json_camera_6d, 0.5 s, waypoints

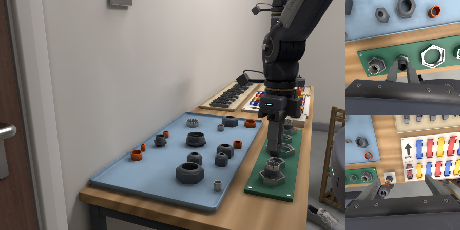R 374 -224 1141, 0 96 28, 41 -26 88, 110. L 240 67 748, 1 96 28, 61 -23 76, 21. Base. Camera 1164, -1 -96 -28
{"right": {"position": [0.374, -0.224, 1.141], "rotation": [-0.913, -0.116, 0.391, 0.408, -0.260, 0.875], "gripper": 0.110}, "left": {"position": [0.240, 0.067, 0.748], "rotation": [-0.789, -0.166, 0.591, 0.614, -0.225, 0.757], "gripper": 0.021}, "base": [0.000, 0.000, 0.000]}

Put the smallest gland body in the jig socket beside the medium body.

{"right": {"position": [0.374, -0.225, 1.141], "rotation": [-0.913, -0.116, 0.391, 0.408, -0.260, 0.875], "gripper": 0.110}, "left": {"position": [0.245, 0.082, 0.748], "rotation": [-0.790, -0.166, 0.590, 0.613, -0.225, 0.757], "gripper": 0.011}, "base": [0.000, 0.000, 0.000]}
